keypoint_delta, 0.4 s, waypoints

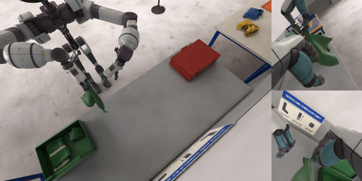R -368 754 387, 16 97 -20, 56 -25 -79, 0, tips 21 50 153, 28 67 156, 6 53 151. L -245 831 476, -15 98 -13, 75 20 64, 63, tips 21 -16 153, 30 -100 155, 6 -99 154. Base. Camera 1988, -6 90 42, 100 7 0

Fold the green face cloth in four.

R500500500500500499500500500t505532486i501474488m501496498 L510496508497499497503501503t500499500i500501500m500500500 B501500500
